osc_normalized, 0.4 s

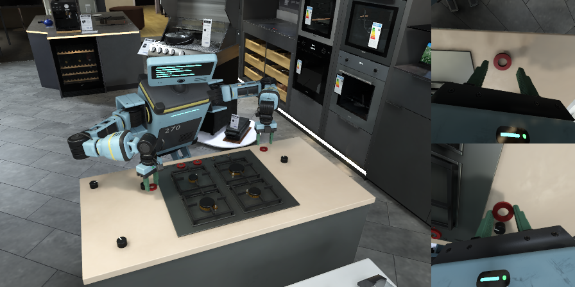R 451 -335 938, 0 -1 -100, 35 -94 1, 42. L 409 356 917, 1 0 -100, 41 91 1, 61. Base. Camera 1586 -764 1812, -72 49 -49, 56 83 0

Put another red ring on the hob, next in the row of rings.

[-0.159, 0.590, 0.029, 0.000, 0.000, 0.000, 0.44, 0.000, 0.000, 0.000, 0.000, 0.000, 0.000, -0.12, 0.000, 0.000, 0.000]
